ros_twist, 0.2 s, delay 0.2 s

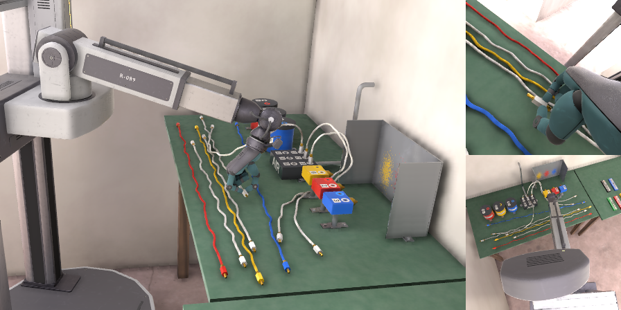R 596 -57 831, 21 -10 -97, -90 -42 -15, 0, tips 18 37 104, 19 58 103, 7 32 71, -8 28 65, -17 31 57. Base. Camera 701 -1433 1518, -10 92 -38, 99 13 5

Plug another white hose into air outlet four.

twist: {linear: {x: 0.039, y: 0.012, z: 0.183}, angular: {x: 0.46, y: -0.59, z: -0.18}}
gripper: {position: 0.000}
thumb: {thumb_x: 0.003, thumb_y: 0.023, thumb_z: -0.015}
index: {index_x: 0.004, index_y: -0.018, index_z: -0.013}
middle: {middle_x: 0.000, middle_y: 0.005, middle_z: 0.002}
ring: {ring_x: 0.000, ring_y: 0.000, ring_z: 0.000}
little: {little_x: 0.000, little_y: 0.000, little_z: 0.000}
cmd_vel: {linear: {x: 0.000, y: 0.000}, angular: {z: 0.00}}
